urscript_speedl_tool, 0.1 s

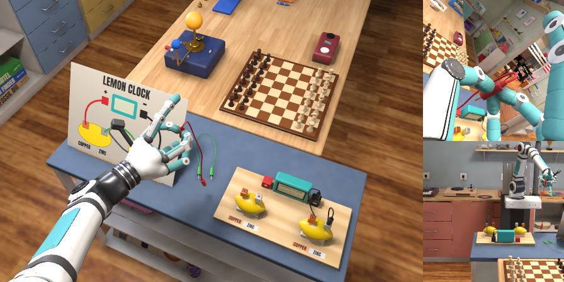R -63 629 512, 70 0 72, 71 11 -69, 9, tips 0 -12 132, 90 -29 145, 7 10 133, -7 10 133, -89 -29 145. Base. Camera 1008, 0 79 61, 100 0 0

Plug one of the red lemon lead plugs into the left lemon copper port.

speedl(in_tool([0.000, 0.000, 0.000, 0.00, 0.00, 0.00]), a=5)
rq_move(255)
set_thumb([0.000, 0.000, 0.000])
set_index([0.000, 0.000, 0.000])
set_middle([0.000, 0.000, 0.000])
set_ring([0.000, 0.000, 0.000])
set_little([0.000, 0.000, 0.000])
set_base([0.000, 0.000, 0.00])
